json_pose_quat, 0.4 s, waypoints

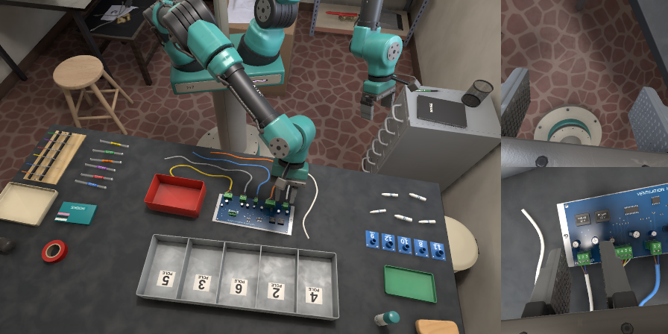R 758 113 101, 47 -16 -87, -32 -95 0, 30. L 509 463 138, 39 11 -92, 49 -87 11, 94. Camera 1119 -29 851, -53 6 -85, 13 99 -1
{"right": {"position": [0.758, 0.113, 0.101], "rotation": [0.043, 0.954, -0.154, 0.253], "gripper": 0.030}, "left": {"position": [0.509, 0.463, 0.138], "rotation": [0.000, -0.944, -0.258, -0.206], "gripper": 0.094}}

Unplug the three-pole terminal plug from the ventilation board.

{"right": {"position": [0.762, 0.121, 0.041], "rotation": [0.042, 0.953, -0.154, 0.257]}}
